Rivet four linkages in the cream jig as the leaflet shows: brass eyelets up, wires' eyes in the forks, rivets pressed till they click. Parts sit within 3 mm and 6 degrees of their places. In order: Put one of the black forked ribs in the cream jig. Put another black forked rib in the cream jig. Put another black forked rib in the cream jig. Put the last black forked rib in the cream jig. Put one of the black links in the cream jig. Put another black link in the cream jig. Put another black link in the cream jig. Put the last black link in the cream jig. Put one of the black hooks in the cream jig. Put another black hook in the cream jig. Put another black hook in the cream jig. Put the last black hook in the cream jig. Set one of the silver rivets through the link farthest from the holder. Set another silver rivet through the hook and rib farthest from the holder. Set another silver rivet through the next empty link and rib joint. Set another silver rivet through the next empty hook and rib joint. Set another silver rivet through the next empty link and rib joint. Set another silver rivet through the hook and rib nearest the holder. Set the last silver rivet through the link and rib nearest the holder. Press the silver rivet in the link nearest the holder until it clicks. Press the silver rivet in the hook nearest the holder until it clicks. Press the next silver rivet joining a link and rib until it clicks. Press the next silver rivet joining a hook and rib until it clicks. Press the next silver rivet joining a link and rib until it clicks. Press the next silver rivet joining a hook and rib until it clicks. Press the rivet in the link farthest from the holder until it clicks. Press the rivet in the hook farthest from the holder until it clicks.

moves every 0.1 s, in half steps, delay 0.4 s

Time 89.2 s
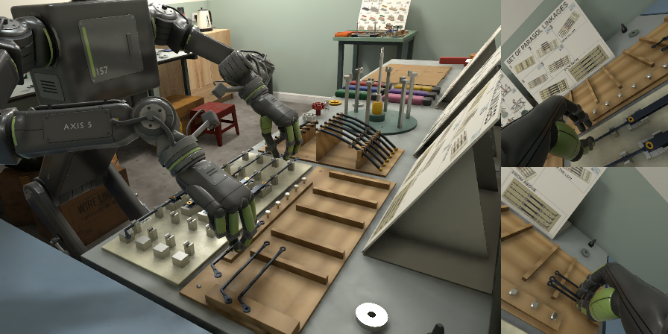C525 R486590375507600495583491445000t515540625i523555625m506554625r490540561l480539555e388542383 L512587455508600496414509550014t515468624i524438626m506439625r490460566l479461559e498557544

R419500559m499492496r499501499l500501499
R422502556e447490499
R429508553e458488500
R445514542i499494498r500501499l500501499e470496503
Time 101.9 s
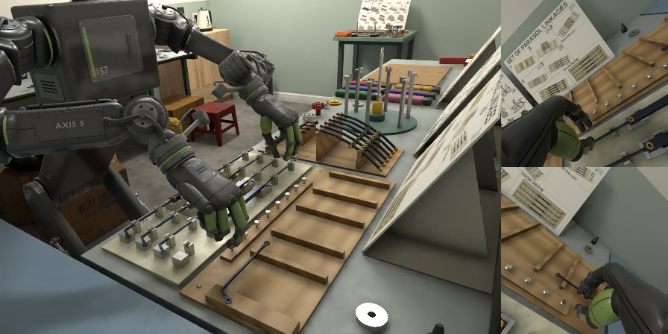C525 R486591375507600496584492446014t515532624i524561625m506562625r490540566l478539560e385541382 L512587455508600496414509550014t515468624i524438626m506439625r490460566l479461559e498557544

hold
hold
R499512502
R499526502
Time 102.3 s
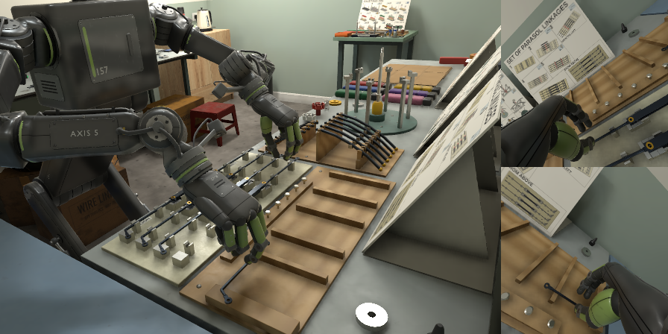C525 R491593370507600495583492445014t515532624i524561625m506562625r490540566l478539560e390542383 L512587455508600496414509550014t515468624i524438626m506439625r490460566l479461559e498557544

R498526503
R498518503
R499508502
hold
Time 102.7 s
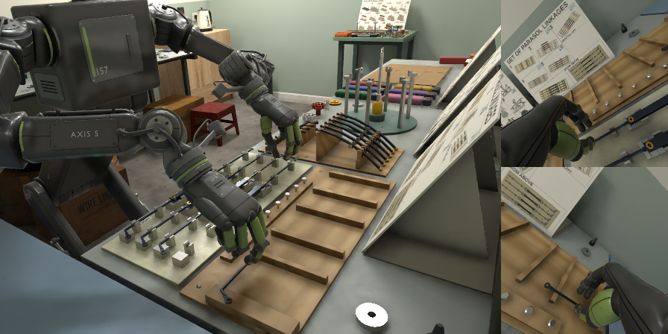C525 R491594370507600495583491445014t515532624i524561625m506562625r490540566l478539560e390543384 L512587455508600496414509550014t515468624i524438626m506439625r490460566l479461559e498557544

hold
Rt500505500i500495500m500496500
hold
Rt500505500i500495500m500496500
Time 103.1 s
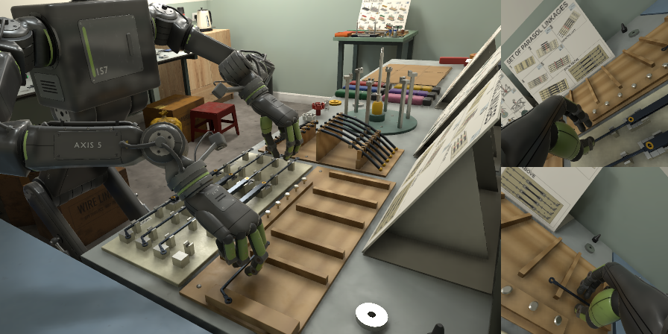C525 R491599370507600495583492445014t515532624i524561625m506562625r490540566l478539560e390545384 L512587455508600496414509550014t515468624i524438626m506439625r490460566l479461559e498557544

Rt500505500i500495500m500495500
Rt500504500i500495500
Rt500505500i500495500m500495500
Rt500502499i499498499m500500499
Rt501507497i499497498m500498498r500500499l500500499
